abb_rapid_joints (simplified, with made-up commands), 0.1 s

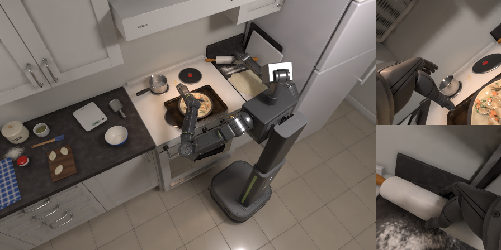R joints 45 30 -21 54 15 -39 48, 734 -415 51, 43 10 -90, 76 -57 30, 57, tips 13 2 104, 18 72 106, 2 71 106, -11 70 102, -23 74 92. L joints 26 53 -29 125 15 -48 47, 570 205 193, 60 -13 -79, -77 17 -62, 81, tips 13 10 103, 18 -89 104, 3 -89 105, -11 -90 102, -24 -88 86. Torso joints 810. Base. Camera -382 882 1465, 46 -35 -82, -60 -80 0
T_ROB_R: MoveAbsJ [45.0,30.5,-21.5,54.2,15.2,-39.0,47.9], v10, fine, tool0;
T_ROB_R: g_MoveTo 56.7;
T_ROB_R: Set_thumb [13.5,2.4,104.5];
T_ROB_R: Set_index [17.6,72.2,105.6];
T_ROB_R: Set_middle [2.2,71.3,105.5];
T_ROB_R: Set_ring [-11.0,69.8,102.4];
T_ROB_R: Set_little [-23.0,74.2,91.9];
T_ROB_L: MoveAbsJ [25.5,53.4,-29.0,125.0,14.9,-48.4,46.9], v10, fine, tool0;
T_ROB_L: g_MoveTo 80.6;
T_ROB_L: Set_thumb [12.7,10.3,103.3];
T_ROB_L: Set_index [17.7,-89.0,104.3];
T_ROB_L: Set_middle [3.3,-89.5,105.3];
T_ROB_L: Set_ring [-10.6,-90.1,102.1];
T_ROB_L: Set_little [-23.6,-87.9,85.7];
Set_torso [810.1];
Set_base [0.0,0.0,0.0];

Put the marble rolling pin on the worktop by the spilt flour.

T_ROB_R: MoveAbsJ [45.8,28.8,-21.7,49.4,14.2,-35.1,47.7], v200, fine, tool0;
T_ROB_R: g_MoveTo 41.6;
T_ROB_R: Set_thumb [18.0,55.7,86.3];
T_ROB_R: Set_index [17.5,44.1,100.0];
T_ROB_R: Set_middle [3.2,56.9,102.0];
T_ROB_R: Set_ring [-10.5,62.7,101.5];
T_ROB_R: Set_little [-22.8,71.8,92.6];
T_ROB_L: MoveAbsJ [25.1,53.8,-28.7,125.4,14.9,-48.3,47.1], v20, fine, tool0;
